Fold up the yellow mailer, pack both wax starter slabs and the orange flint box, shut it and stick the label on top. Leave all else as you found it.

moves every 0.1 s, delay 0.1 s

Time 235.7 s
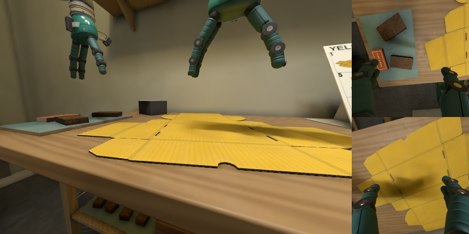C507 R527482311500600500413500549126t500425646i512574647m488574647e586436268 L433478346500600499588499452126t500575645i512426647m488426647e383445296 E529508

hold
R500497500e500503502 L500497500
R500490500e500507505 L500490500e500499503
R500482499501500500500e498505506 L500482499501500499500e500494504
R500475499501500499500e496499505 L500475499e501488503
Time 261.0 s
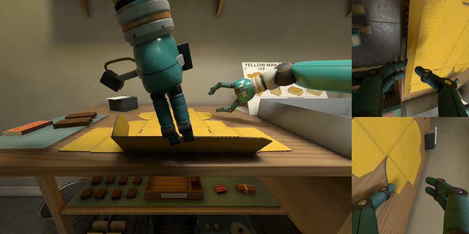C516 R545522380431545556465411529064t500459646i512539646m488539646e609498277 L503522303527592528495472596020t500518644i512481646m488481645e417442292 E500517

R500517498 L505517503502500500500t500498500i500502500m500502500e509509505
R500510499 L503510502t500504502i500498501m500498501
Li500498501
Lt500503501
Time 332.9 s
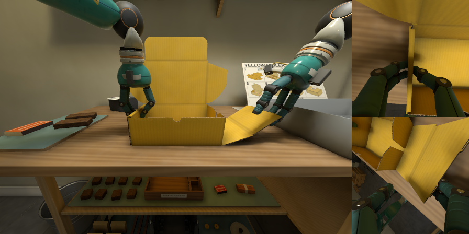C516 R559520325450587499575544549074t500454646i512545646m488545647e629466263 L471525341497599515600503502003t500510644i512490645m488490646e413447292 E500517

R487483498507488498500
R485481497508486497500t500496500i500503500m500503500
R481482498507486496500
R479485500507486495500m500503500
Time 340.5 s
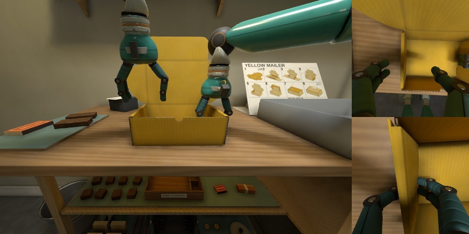C516 R531534342499600502400499498021t500482643i512520646m488520645e590471295 L483510336499597523600501501106t500562646i512439648m488439648e418438291 E500517

R502505500t500518492i500481494m500483495 L552503486498499501500t500513499i500487499m500487499
Rt500519491m500483494 L544503489e539500508
L533502492499500500500e531498504
Rt500520490i500481493m500483494 L519501495
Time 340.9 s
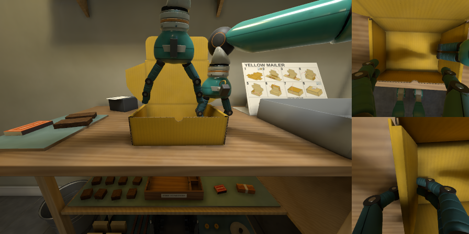C516 R531534342499600502400499498017t500484642i512518645m488518645e590471295 L501511331497598521600502502126t500575645i512426647m488426647e434438294 E500517

Rt500522490i500480493m500482494 L507501498
hold
Rt500523489i500482493m500484494
Rt500520490i500484494m500485495
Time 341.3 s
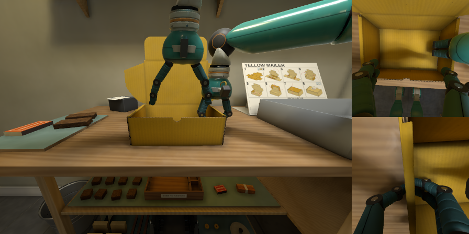C516 R531535342499600501400499499004t500490640i512511644m488511643e590471295 L503511330498598521600502502126t500575645i512426647m488426647e436438294 E500517

Rt500520489i500483493m500484494
hold
Rt500521489i500481492m500483493 L500503501
L502513501
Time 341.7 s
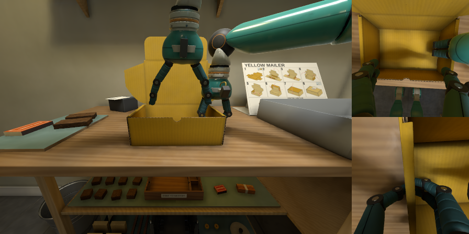C516 R531535342499600501400499499004t500490641i512511644m488511644e590471295 L503511330498598521600502502126t500575645i512426647m488426647e436438294 E500517

L504526501
L506536502
L507539502500499500500
L507533501
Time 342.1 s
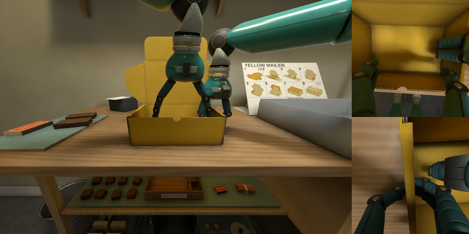C516 R531534342499600501400499499003t500490641i512511645m488511645e590471295 L505525331497598520600502502126t500575645i512426647m488426647e439445297 E500517

L507525501
L509518501
L510515500
R499503499 L508514500
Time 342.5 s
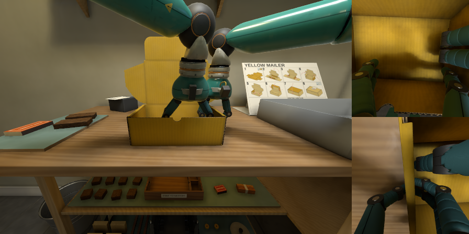C516 R531534342499600501400499499003t500490641i512511645m488511645e590471295 L508533331497598521600502503126t500575645i512426647m488426647e443450298 E500517

R500502499499500500500t500517491i500486494m500487494 L506515500
Rt500506497i500495498m500495498 L504516500
Rt500499500i500501500m500501500 L502515500t500505498
R498503499t500498500i500502500m500502500 L501514500t500505498
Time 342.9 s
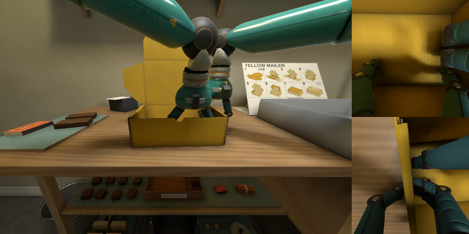C516 R532534342500600501400500499005t500489642i512511645m488511645e590471295 L510538331499598521600501503126t500572647i512426647m488425646e445454299 E500517

R498503499t500498500i500504500m500503500 Lt500506498
R498501500i500503500 Lt500507497
R499497501500499500500 Lt500508497
R499487501500499502500 Lt500509497m500502501
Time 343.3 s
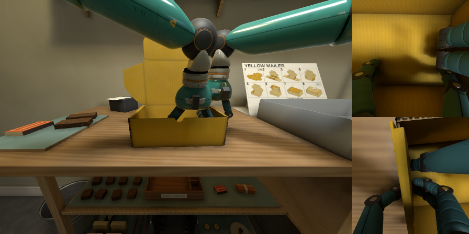C516 R531535342500600501400500499012t500485642i512514645m488514645e590472295 L511538331499598521600501503126t500571647i512426647m488425646e445454299 E500517

R500477502500499505500 Lt500510496
R501468502499500507500t500502499 Lm500502501
R501464502499500507500 Lt500511495
R501467502499500507500t500503498 Lm500502501
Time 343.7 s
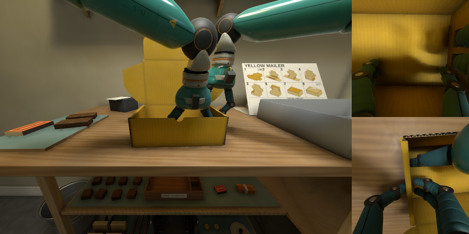C516 R531524342492600500400492498013t500485643i512514645m488514645e592468294 L510538331499598521600501503126t500572647i512426647m488425646e445454299 E500517

R501474502499500507500t500495503i500499502m500500502 Lt500512494
R500484504499500509500t500494503m500499502e507494497 Lm500502501
R499493506499500511500i500498501m500498501 Lt500513494m500502501
R497497507499500515500i500495500m500495500 Lt500513494
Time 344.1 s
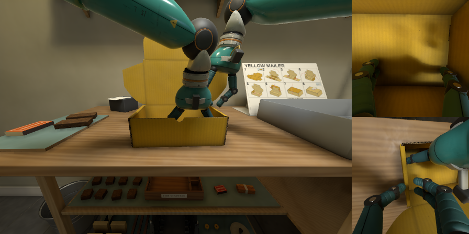C516 R531514343480598499402480498017t500481645i512514647m488514647e596465293 L510538332498598521600501503126t500573646i512426647m488426647e445454299 E500517

R497498507499500516500i500495500m500495500 Lt500513494
R499506506500500511500i500495500m500495500 Lt500513494
R500514504500500505500i500495500m500495500 Lt500514493
R500516502i500495500m500495500
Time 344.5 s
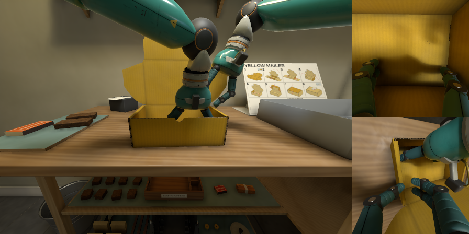C516 R529516344463593499407463498011t500480645i512508647m488508647e600470290 L510538332498598521600502503126t500573646i512426647m488426647e445454299 E500517

R500515502t500502500i500498499m500498499 Lt500515493
R499519502t500504499i500497498m500497498
R498523502t500503500i500497498m500497498 Lt500515493
R496526502t500502501i500497498 Lt500515492
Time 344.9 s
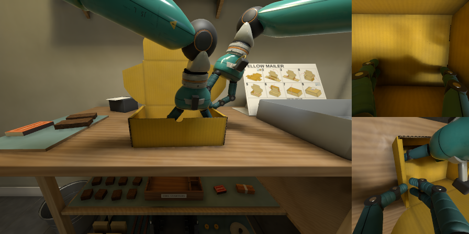C516 R531518345463593499407463498000t500489640i512504645m488504645e601471290 L510538332498598522600502503126t500573646i512426647m488427647e445454299 E500517

R493526502i500497499m500497499 Lt500516492
R491525502t500497504i500497498 Lm500501500
R500503504499500500500t500498505i500495498m500496498 L500502504499500500500t500517491m500500501
Rt500498505m500495498 Lm500500501
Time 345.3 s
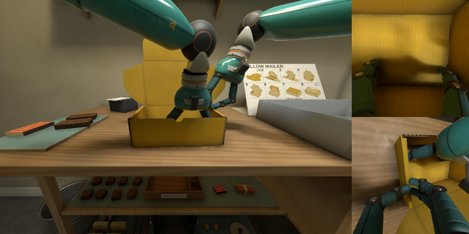C516 R531518345463593499407463498000t500492639i512504645m488505645e601471290 L509538332497598521600502503126t500575646i512426647m488427647e444454300 E500517

R498504504t500496504i500497499m500497499 Lm500499500
Rt500493504i500501501m500501501
Ri500502501 Lt500510495
R498503500500500500500 Lt500509495
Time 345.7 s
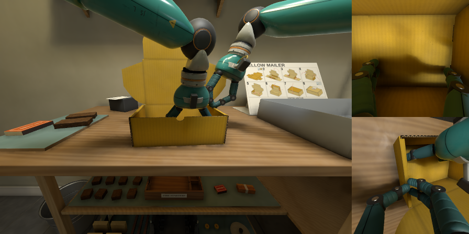C516 R531517345463593499407463498000t500490641i512503645m488503645e601471290 L509538332496598521600503504126t500579643i512426647m488426647e445454299 E500517

R498497500m500501500 Lt500508496
R496495501500499500500 Lt500507496m500500499
R492498503500496501500 Lt500506497
R491503503500496501500 Lt500504498
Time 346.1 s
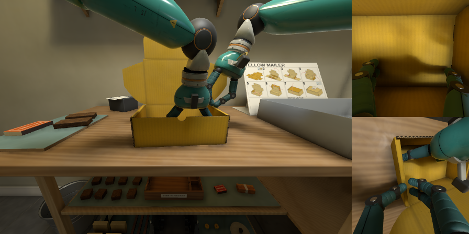C516 R530516346463593499407463497005t500483644i512504645m488504645e601470290 L509538332497598521600503504126t500581643i512426647m488426647e445454299 E500517

R493508501 Lt500503499
R496513500 Lt500502499
R496517500 Lt500502499
R495520500 Lt500502499m500500501
